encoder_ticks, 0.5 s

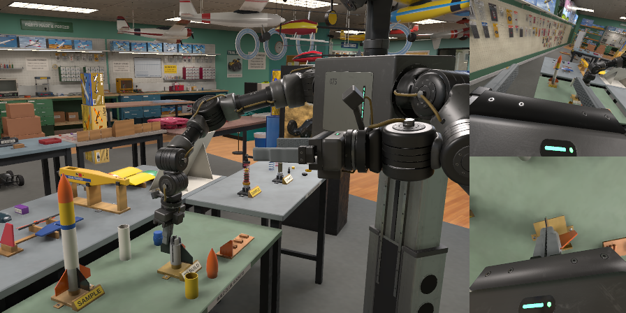R joints 75 31 -114 73 -56 -13 0, 573 -338 103, 12 -12 -98, -73 -68 -1, 1. L joints 4 52 26 135 -51 0 -101, 481 314 537, 74 -67 -7, -67 -74 -4, 110. Torso joints 870. Base. Camera 748 909 668, -31 -93 -22, -95 32 0
2903,2402,753,2873,1411,1898,2053,1,2096,2638,2341,3585,1466,2054,903,110,870,0,0,2048

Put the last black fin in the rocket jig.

2870,2376,724,2812,1460,1914,2028,0,2106,2639,2329,3582,1466,2049,903,110,869,0,0,2047
